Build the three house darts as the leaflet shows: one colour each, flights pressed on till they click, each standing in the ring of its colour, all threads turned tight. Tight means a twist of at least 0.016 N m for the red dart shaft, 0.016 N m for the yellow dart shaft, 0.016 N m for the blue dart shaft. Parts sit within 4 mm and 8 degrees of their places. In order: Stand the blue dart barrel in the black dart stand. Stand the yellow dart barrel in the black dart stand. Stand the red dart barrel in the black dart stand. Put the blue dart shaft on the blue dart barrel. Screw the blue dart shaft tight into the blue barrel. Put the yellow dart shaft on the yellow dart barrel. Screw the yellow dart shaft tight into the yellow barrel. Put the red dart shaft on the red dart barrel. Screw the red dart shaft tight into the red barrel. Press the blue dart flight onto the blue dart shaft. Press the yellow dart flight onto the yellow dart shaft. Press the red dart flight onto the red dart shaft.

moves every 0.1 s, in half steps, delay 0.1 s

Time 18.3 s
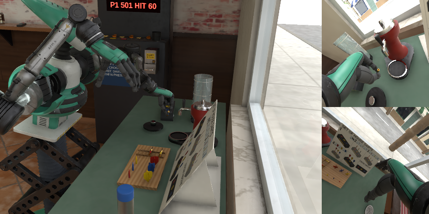C522 R468568464501600501599500483096t515488623i521606624m504606625r487607622l472604602e395579431 L514636589520598497408518466000t515464624i516446626m506456565r490457557l478459552e459583664

L506488625454476487500
L501492626456476486500
L493498625456476486500
L487504623457478489500
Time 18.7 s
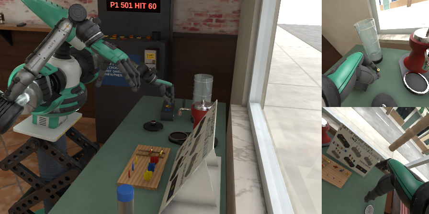C522 R468568464500600501599500483096t515488623i521606624m504606625r487607622l472604602e395578431 L517633615533589468417511445000t515464624i516446626m506456565r490457557l478459552e427588683

L482514608463480491500e374516508
L481522589469484491500
L487530553481490493500
L492534523492496497500
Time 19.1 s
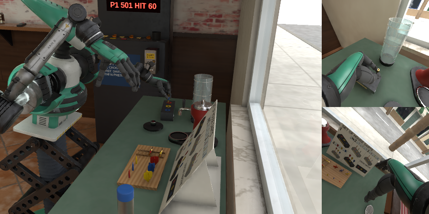C522 R468567464501600501599500483096t515488623i521606624m504606625r487607622l472604602e395578431 L514636638545574450426499432000t515464624i516446626m506456565r490457557l478459552e399591686

L498520506
hold
hold
hold
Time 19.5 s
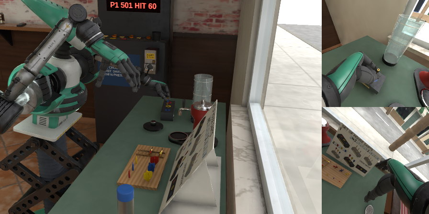C522 R468568464500600501599500483096t515488623i521606624m504606625r487607622l472604602e395578431 L513640641547572448428498431000t515464624i516446626m506456565r490457557l478459552e397591686

hold
L502502501501500496500
L503506503501500492500
L503512503501500492500
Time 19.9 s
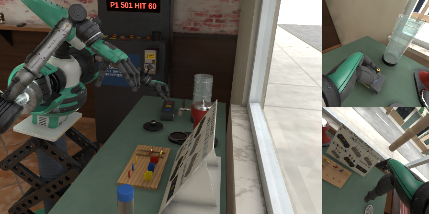C522 R468568464501600501599500483096t515488623i521606624m504606625r487607622l472604602e395578431 L513640641548572449427499431000t515464624i516446626m506456565r490457557l478459552e397591686

L501518503502500494500
L499524502
L500526500
L500520500
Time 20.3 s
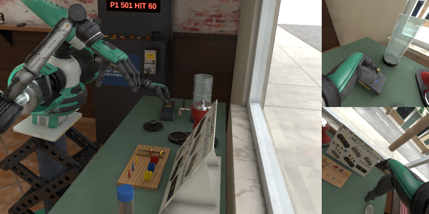C522 R468568464501600501599500483096t515488623i521606624m504606625r487607622l472604602e395578431 L514644641551570449427503431000t515464624i516446626m506456565r490457557l478459552e397592685

L500512500
hold
hold
hold
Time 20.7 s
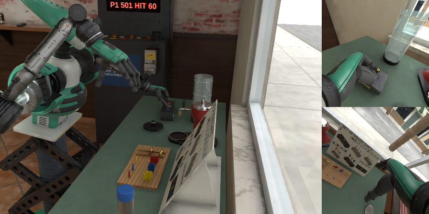C522 R468568464501600501599500483096t515488623i521606624m504606625r487607622l472604602e395578431 L514647641551570450428503431000t515464624i516446626m506456565r490457557l478459552e398593686

hold
L500502500
L498506499501500498500
L498506499
L500506500
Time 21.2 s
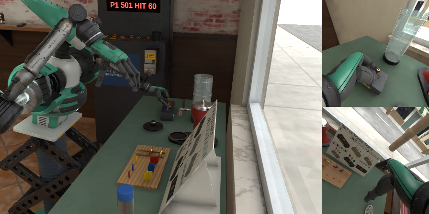C522 R468568464500600501599500483096t515488623i521606624m504606625r487607622l472604602e395578431 L513648641551570450428504431000t515464624i516446626m506456565r490457557l478459552e398593686

hold
hold
hold
L499504502
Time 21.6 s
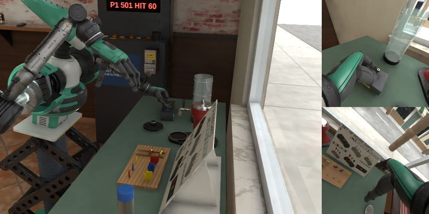C522 R468568464500600501599500483096t515488623i521606624m504606625r487607622l472604602e395578431 L514649641551570450428504431000t515464624i516446626m506456565r490457557l478459552e398593686

L499510502
L500516500
L500518500
L498516499
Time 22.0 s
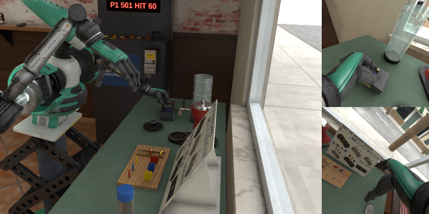C522 R468568464501600501599500483096t515488623i521606624m504606625r487607622l472604602e395578431 L514652641551570450428504431000t515464624i516446626m506456565r490457557l478459552e399593686

L498512499
hold
L500502500
Lt499494498i501506498
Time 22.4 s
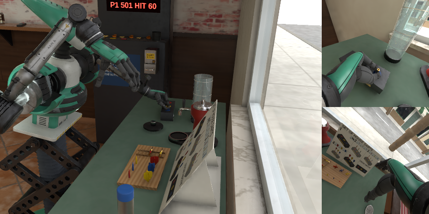C522 R468568464501600501599500483096t515488623i521606624m504606625r487607622l472604602e395578431 L513653641551570450428504431000t516464624i516446626m506456565r490457557l478459552e400594686

Li501505498m500500501r500500501
Lt500496499i501504499
L500502500t500498500i500502500m500500501r500501500
L500504500t500501500i499500500m500500499r500500499
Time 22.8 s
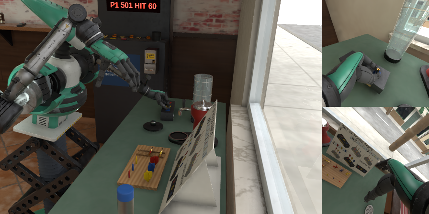C522 R468568464501600501599500483096t515488623i521606624m504606625r487607622l472604602e395578431 L513653641551570450428504431000t516464624i516445626m506456565r490458558l478459552e400594686

Lt500502500i500500499
L503500499t500503500i500499499
L501484498t499504500i500498499
L499466496502500501500t499507500i499493500m500500502r500500501l500500501
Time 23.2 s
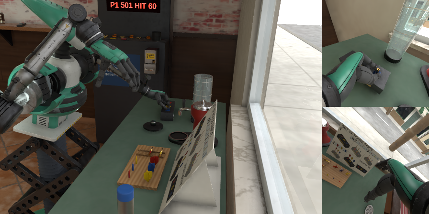C522 R468568464500600501599500483096t515488623i521606624m504606625r487607622l472604602e395578431 L514653641551570450428504431001t517466624i516444626m506456565r490458557l478459552e400594686

L499452474509504503500t499507500i499491500m500499503r500500502
L498448446521510507500t499503500i499493500m500500504r501503504l501501505
L497458409535516510500t499500500m500499504r500502506
L495472383544520514500i500499500m500500502l500500503
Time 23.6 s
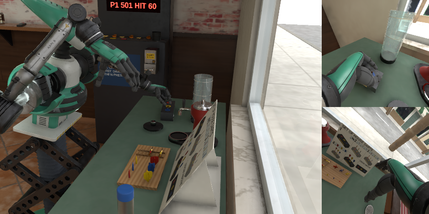C522 R468567464501600501599500483096t515488623i521606624m504606625r487607622l472604602e395578431 L513644634546577456424508435011t516472624i515436625m506455568r490459560l479460555e402591686

L496484371548522515500m500500502r500499503l500500502
L495490366550524516500t500499500m500500502r500500502l500500502
L495494366550524516500m500500502r500500502e682470432
L494496368550524516500m500500502e679460399
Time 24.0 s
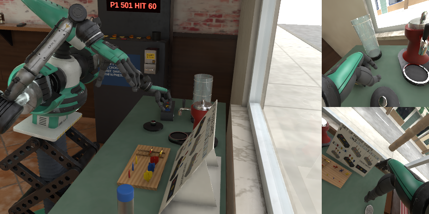C522 R468568464500600501599500483096t515488623i521606624m504606625r487607622l472604602e395578431 L511641606531593480413519455011t515471624i515435626m506455571r490460565l478460559e432588682

L494500368550524516500l500501501e662462369
L491504365550524516500m500500502e639470344
L491506365550524516500m500501501e612474330
L489510366550524516500m500501501e584488326
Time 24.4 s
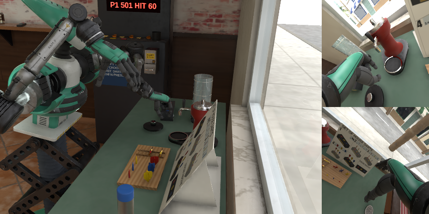C522 R468568464500600501599500483096t515488623i521606624m504606625r487607622l472604602e395578431 L509641579519597513405521478010t515471624i515435626m506455573r490460566l478461560e467580655

L491512365548524515500m500501501l501500500e556492322
L491516365548524515500
L488522368548524513500
L487526370546524513500
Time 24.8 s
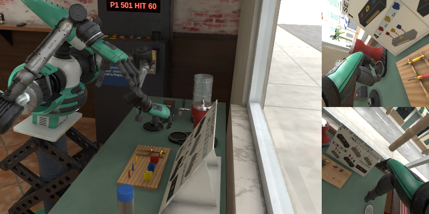C522 R468568464500600501599500483096t515488623i521606624m504606625r487607622l472604602e395578431 L507644551512588546401513501010t515471624i515435626m506457574r490460566l479461560e479579616

L491532384542522513500e471548356
L492538404535520510500e464570387
L495542438519514505500e471568432
L499538474508506501500e482550472
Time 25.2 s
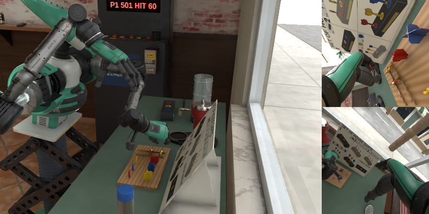C522 R468568463500600501599500483096t515488623i521606624m504606625r487607622l472604602e395578431 L505651529512572569402500518009t515471624i515435626m506457574r490460566l479461560e474589584

L502522494e495528496
L500508500498502499500
hold
hold
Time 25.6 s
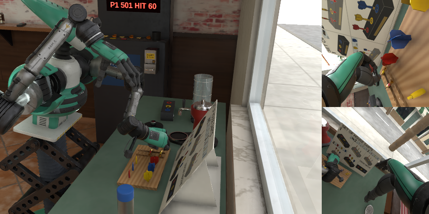C522 R468568464501600501599500483096t515488623i521606624m504606625r487607622l472604602e395579431 L505655527513570570402500519009t515471624i515435626m506457574r490460566l479461560e471596580

L499506502
L499514502e497518503
L499524502e495532502
L499528502e494536504
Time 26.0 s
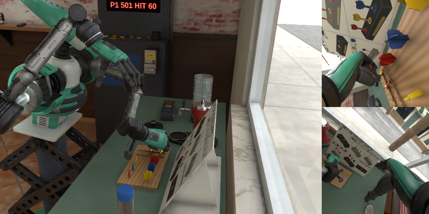C522 R468568464501600501599500483096t515488623i521606624m504606625r487607622l472604602e395578431 L505657527513571569402500519009t515471624i515435626m506457574r490460566l479461560e471597580

L499524502e495532502
L499514502e497522503
L499508502
hold
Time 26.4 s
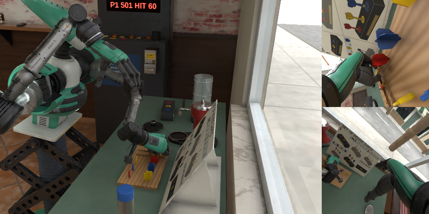C522 R468568464500600501599500483096t515488623i521606624m504606625r487607622l472604602e395578431 L505661527513571570402500519009t515471624i515435626m506457574r490460566l479461560e470604581

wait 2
Lt500495500i500505500
L498498499500498500500
Li501506500
Lt500496500i501506500
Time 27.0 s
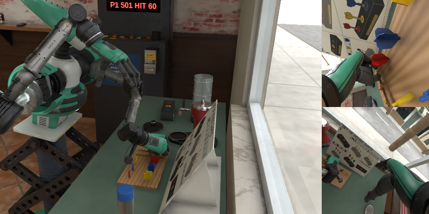C522 R468568464501600501599500483096t515488623i521606624m504606625r487607622l472604602e395578431 L505661527513571570402500519004t515467624i515439626m506457574r490460566l479461560e470604581

L500500500t500496500i501506500
Lt500496500i501506500
Lt500499500i500502500
Lt500496499i500506498m500500499r500500499l500500499
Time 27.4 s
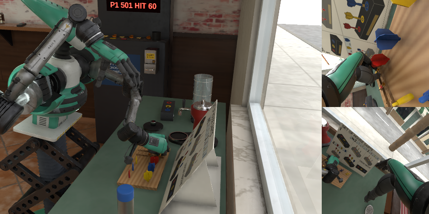C522 R468568464500600501599500483096t515488623i521606624m504606625r487607622l472604602e395578431 L505661527513571570402500518000t515464625i516444626m506457574r490460566l479461560e470604580

Lt501493497i501509496m500500497r500500497l500500497
Ll501500497
L499494502t501492497i502509497m500500497r500500497
L499480502t501492498m500500497r500500497l501499497
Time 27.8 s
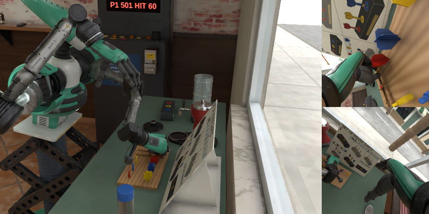C522 R468568464500600501599500483096t515488623i521606624m504606625r487607622l472604602e395578431 L505662527513571570402500518000t515463624i516445626m507457572r490460564l479461557e470604580

L500464511496498499500m500500497e511500523
L504452529489494496500m500500497r500500497l500500498e520500545
L507446558481490493500m500500497r500499497l500500498e532484575
L509442588472484490500e539460603
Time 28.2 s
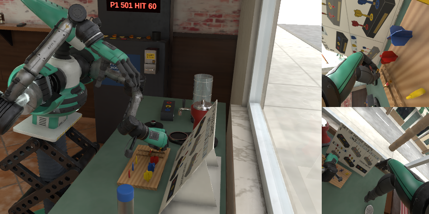C522 R468568463501600501599500483096t515488623i521606624m504606625r487607622l472604602e395578431 L505655530513573567401502517000t515463624i517445626m507456568r490460560l479460555e473604586

L508446607466480488500m500499498l500499499e536436624
L507452615464478487500e522418633
L508460620464476487500m500499498r500499499l500499499e503418633
L507464622462476488500e483446641
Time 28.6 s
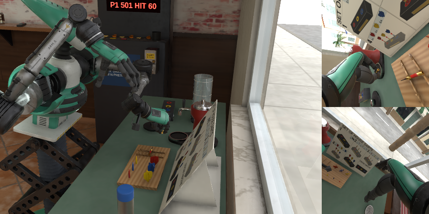C522 R468568464500600501599500483096t515488623i521606624m504606625r487607622l472604602e395579431 L507644551513586549401514502000t515463624i517445626m507456566r490459558l479460553e480591612

L507468622462476488500e465480649
L506472624462476488500e446496650
L508474624460476488500e424502651
L506476624461476486500e404506642
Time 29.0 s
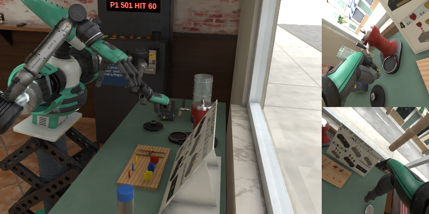C522 R468568464500600501599500483096t515488623i521606624m504606625r487607622l472604602e395578431 L508638576516596524404521480000t515463624i517445626m507455564r490458558l478459552e473584644

L505480621461476486500e382508632
L507482622461476486500
L506486625462476486500
L506490625462476486500
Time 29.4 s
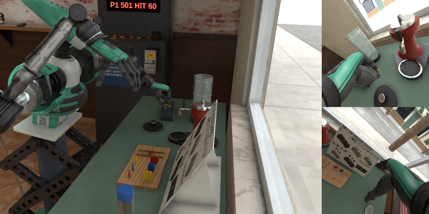C522 R468567464501600501599500483096t515488623i521606624m504606625r487607622l472604602e395578431 L511633602525597497412521458000t515463624i517445626m507455564r490458558l478459552e448586673

L506492624461478486500
L506496624461478486500e350508533
L504500625461476486500e363512514
L504506623459476485500e383510500
